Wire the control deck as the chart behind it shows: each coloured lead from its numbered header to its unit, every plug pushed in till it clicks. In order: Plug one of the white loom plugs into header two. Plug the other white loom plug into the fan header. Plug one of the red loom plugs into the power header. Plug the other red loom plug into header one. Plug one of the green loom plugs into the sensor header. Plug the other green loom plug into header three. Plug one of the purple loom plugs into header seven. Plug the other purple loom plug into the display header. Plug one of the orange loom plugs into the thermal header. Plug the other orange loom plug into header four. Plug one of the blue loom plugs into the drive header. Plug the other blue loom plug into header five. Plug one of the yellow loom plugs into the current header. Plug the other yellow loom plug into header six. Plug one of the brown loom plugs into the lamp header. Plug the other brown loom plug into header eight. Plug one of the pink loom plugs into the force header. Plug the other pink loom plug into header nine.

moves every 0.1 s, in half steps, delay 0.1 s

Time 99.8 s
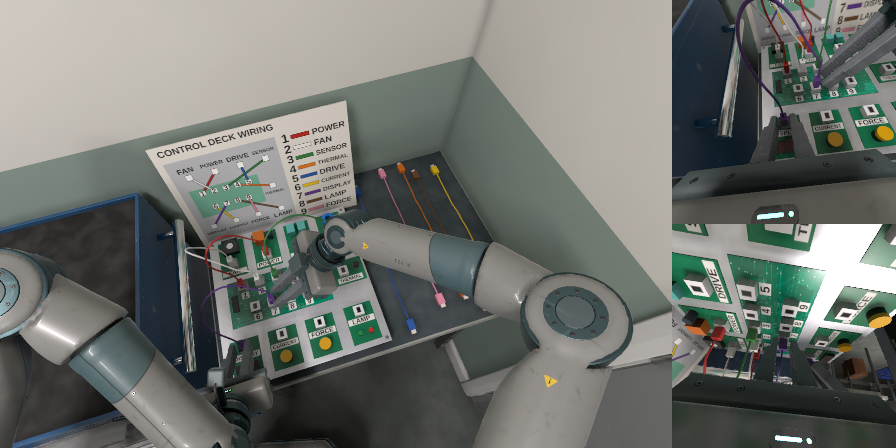C560 R457684311439577481529500404022e562606275 L439685284479571567595500530022e395595283

R595402500509476477500 L538440449
R604400495511470472496 L546436447e557442472
R608406497514466470500 L552438447e561440466
R612414501515464468500e499430472 L556438452e561438463
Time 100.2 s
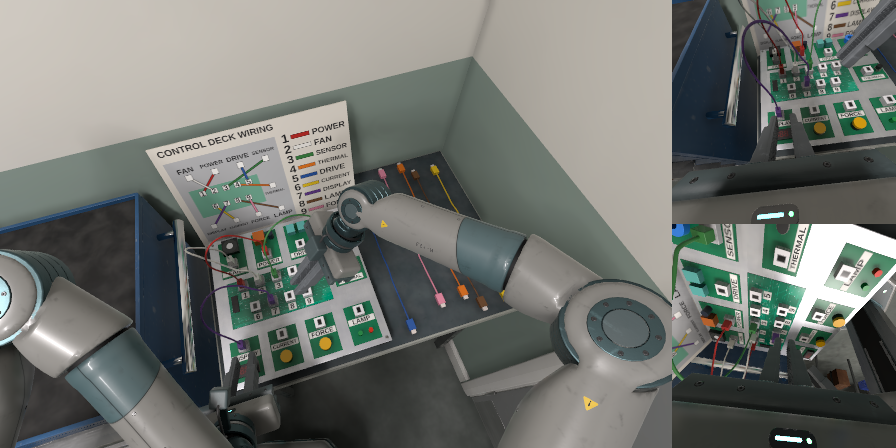C560 R471670311450584479541501409012e566596270 L446676276480571567596500530022e402588280

R613428508517462467500 L559438455e560424451
R615438517518462466500 L560440456e558422447
R616452524519462467500 L562440462500504500500e549434450
R618462533521464469503 L567440471500506500503e538454462
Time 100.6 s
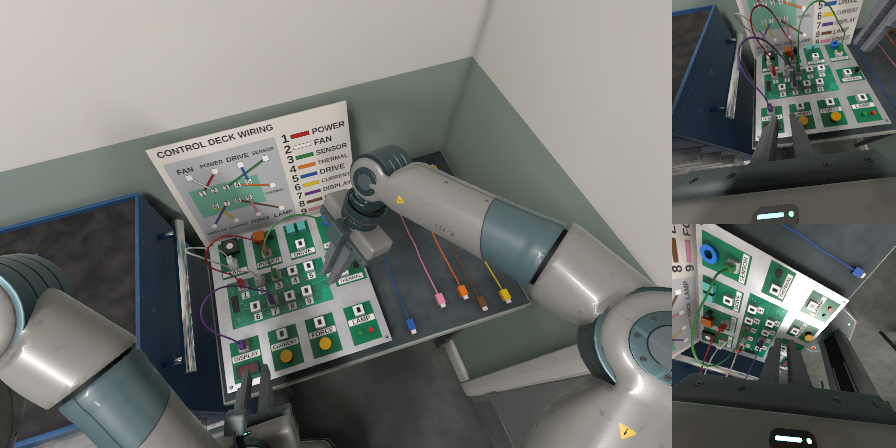C560 R492658314472594480560501420012e567584264 L456665269479571567596500529022e415574270

R621472539525464471500 L572442485500508500500e527470474
R620480544526464472497 L575444498500512500500e519474479
R620486547527462474500 L574448513500514500500
R618492551527464474500 L575450522502518499500
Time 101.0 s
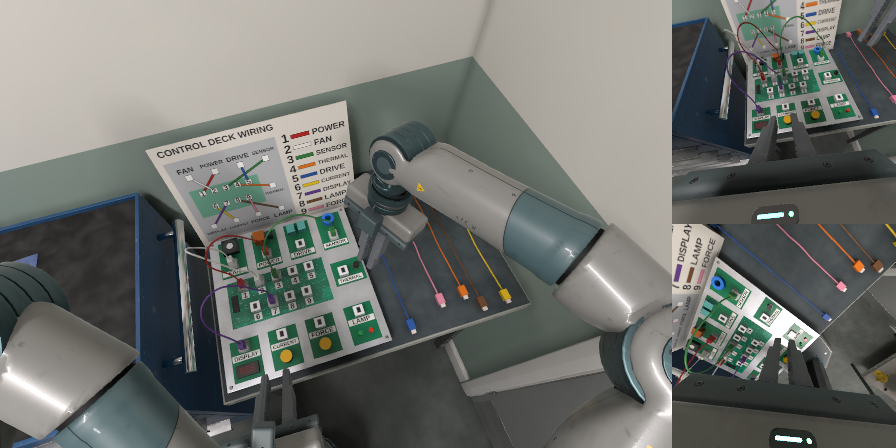C560 R510655320489599489575501434012e569581260 L468657268483571568597500524025e419569266

R611496558529464475500 L573454532502520499500
R602502566530464477504 L572458541502522499504
R591506572531464478500 L569462549502522499500
R581508578531464481500 L568464555503524500505
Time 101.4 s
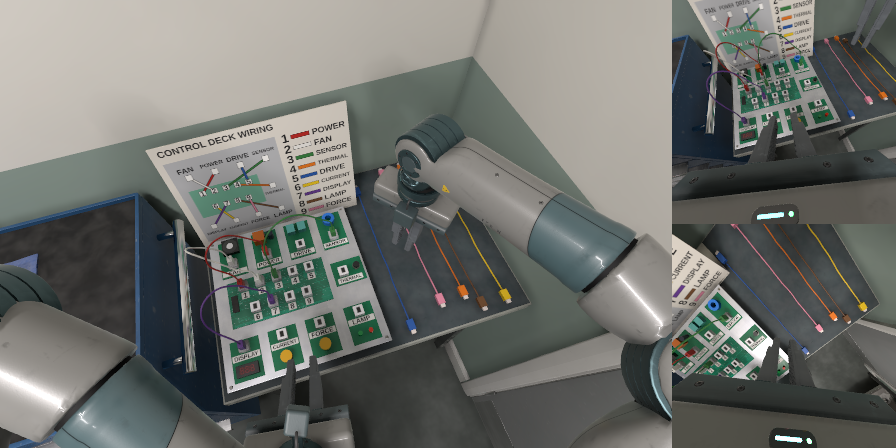C560 R525655329500600501585501448016e572582258 L478651273489571569599500515029e419568265

R568512584532464483500e515516495 L567466559504524499500
R556516589534464484504 L565470560504524499500
R546522595536464487500 L563470564503524497500
R535526602536462487500 L563472564502526499504
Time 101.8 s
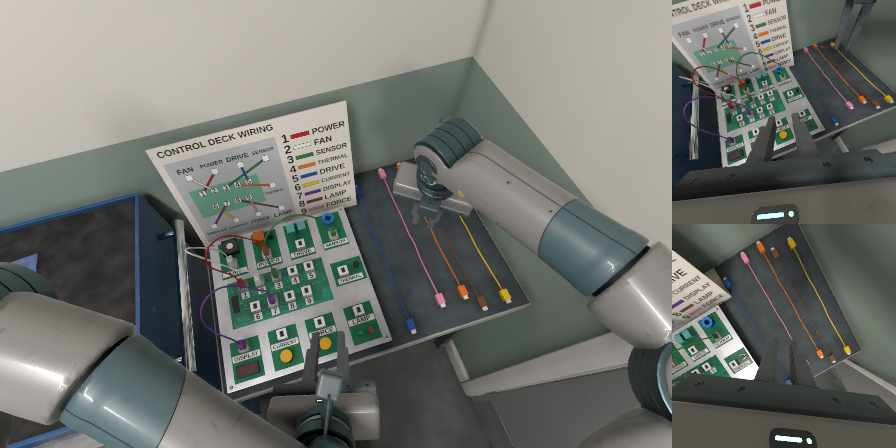C560 R536657343507598519594500465020e575584257 L489646282498571571600500503030e418568266

R525528608536462490500 L562470565502526499500
R513532613537464491503 L562472565502526499500
R504534618537464494500e495546525 L562472565503524497500
R497538622539464496500e491550529 L561472561503524497500
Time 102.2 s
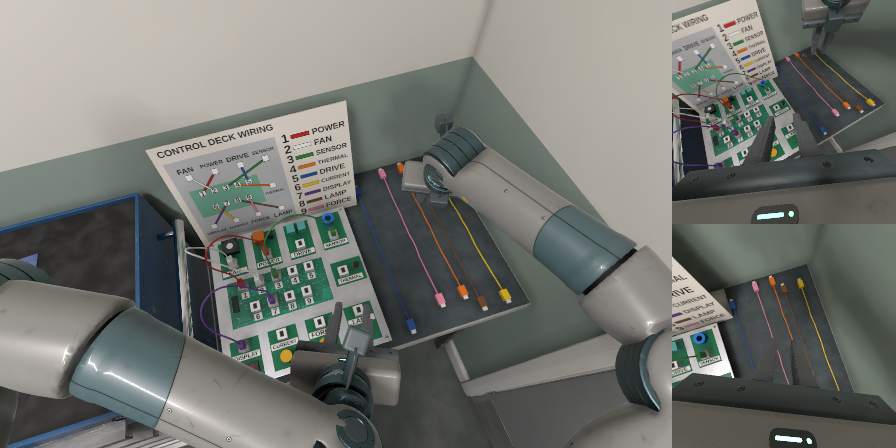C560 R541662360506592538599500485023e576590259 L499642293507571570599500489034e416570268

R494542624538464499500e489560533 L552476551504520499500
R491544624540464500504e488568535 L538480538504516499503
R490546623539464503500e484578540 L522488523
R490550620538462504500e482588540
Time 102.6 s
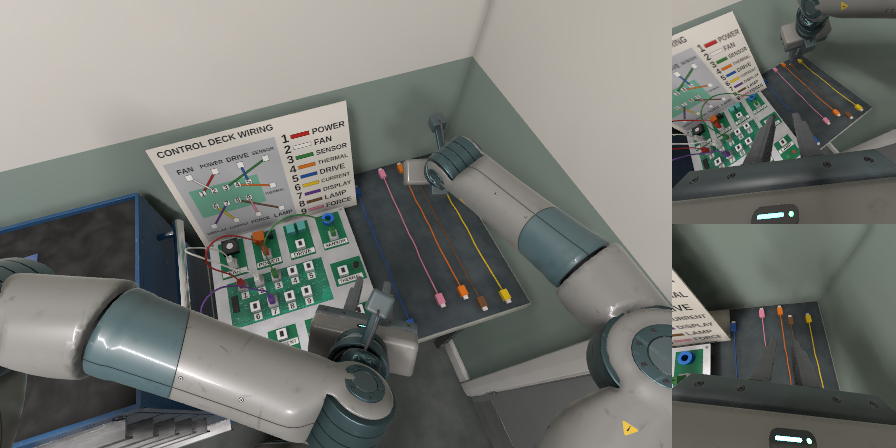C560 R540669379498583556600500504027e575598263 L507639301515570570598501479037e416572269

R485560614539462506500
R485570605538464507500
R486570581532472507500
R487558559525480507503
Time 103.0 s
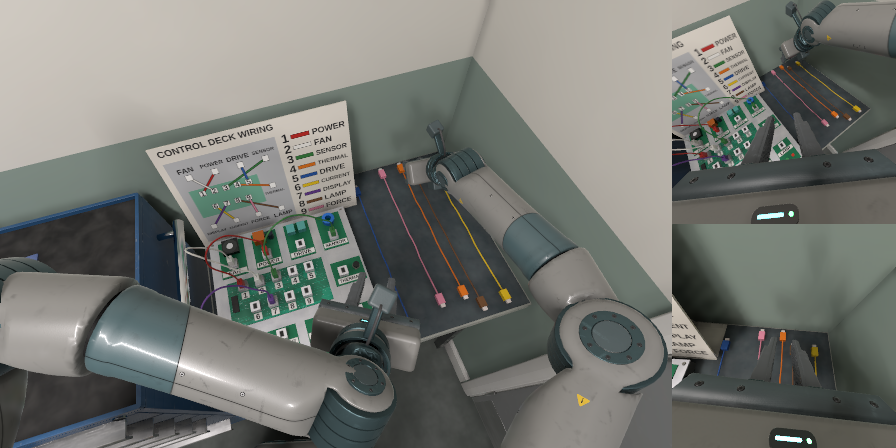C560 R538679397483571568597500525027e572612269 L508638302516569571598500478037e416573269

R491536532517488504500
hold
hold
hold
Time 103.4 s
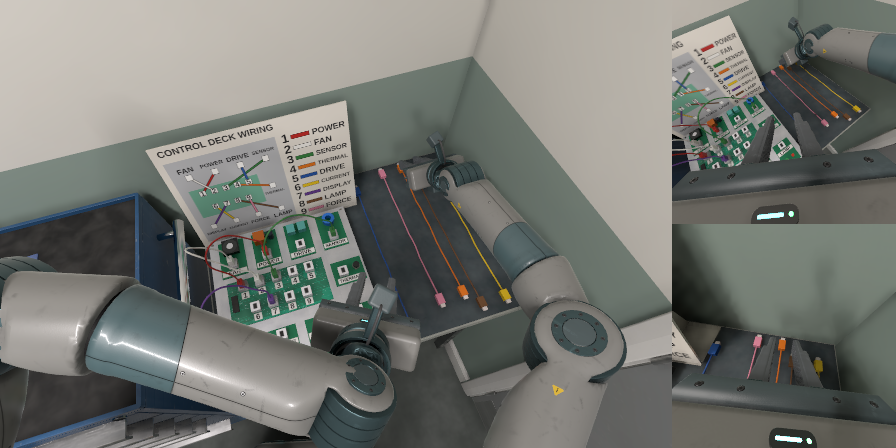C560 R537685403476565572595500532030e570623272 L508638302516569571598500478037e416573269

hold
hold
R497498497
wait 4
R496496495
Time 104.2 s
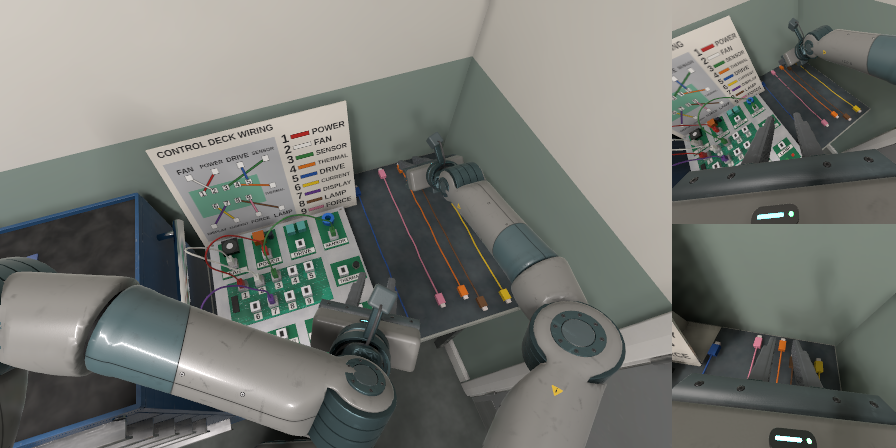C560 R537685403476564573595500532030e570624272 L508638302516569571598500478037e416573269

hold
hold
hold
R494514505500502500500
R492532515500504500500
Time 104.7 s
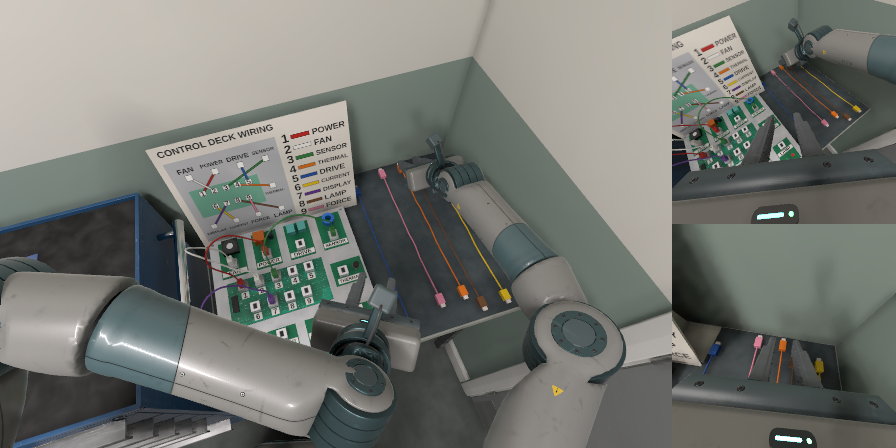C560 R537685403476564573595500532030e570624272 L508638302516569571598500478037e416573269

R487554527500506500500
R486564533500508500500
R488558529
R491542521
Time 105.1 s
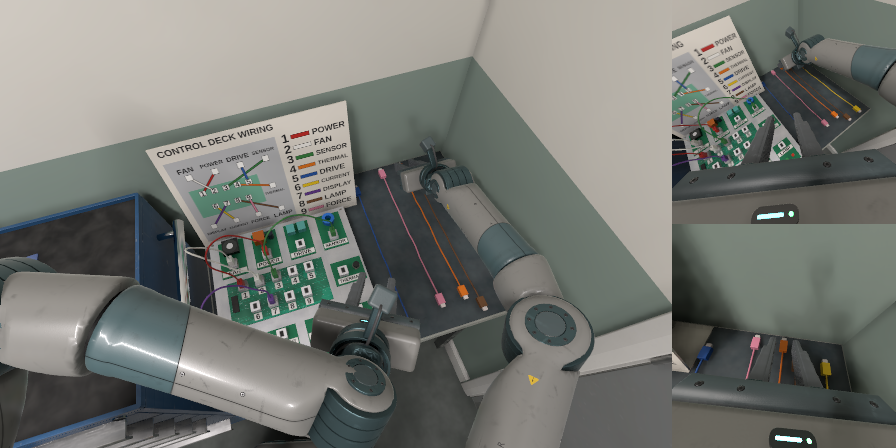C560 R535694407478565573596500529030e565628275 L508638302516569571598500478037e416573269

R494522511
hold
R496502498502502499500
R497498497
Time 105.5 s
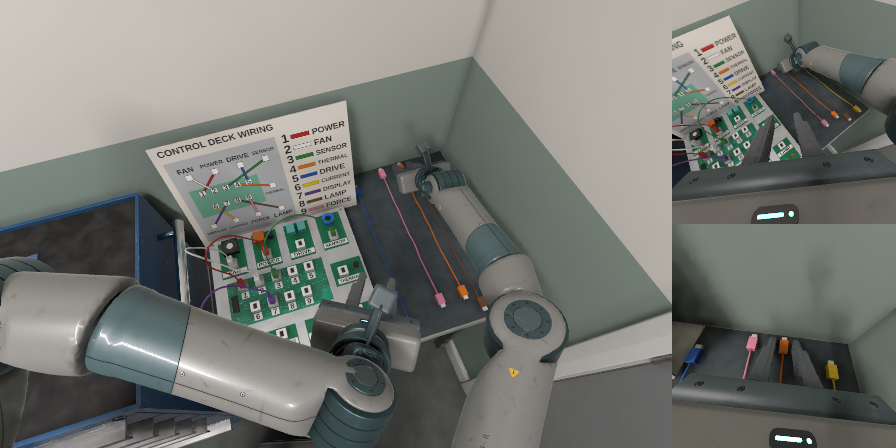C560 R535698410479564573596500528030e560633278 L508638302516569571598500478037e416573269

hold
R497496497500500500470
hold
hold
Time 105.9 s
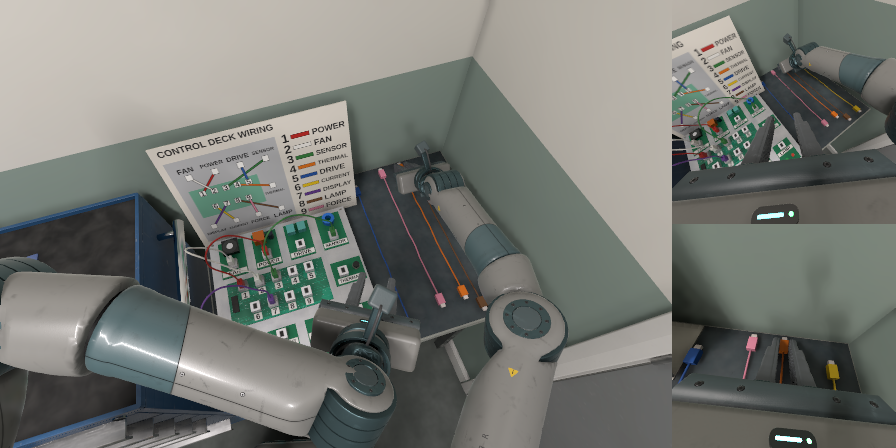C560 R535698410479564574596500527015e560633278 L508638302516569571598500478037e416573269

hold
R499492496
R499478493
R500458487
R505434472496502498500
